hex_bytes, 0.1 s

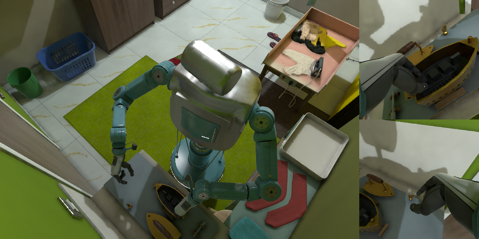R -239 1081 283, 44 84 -33, -60 0 -80, 17, tips 15 25 124, 15 70 126, 6 43 74. L 10 1200 165, -10 99 10, 67 0 74, 11, tips 16 -28 124, 15 -63 125, 6 -45 63. Base. Camera 1274, 1 87 49, 100 -1 0

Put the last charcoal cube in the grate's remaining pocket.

800800800800800800D3A800800800800800800800800800800800800800800800FFF800800800800800800800800800800800800
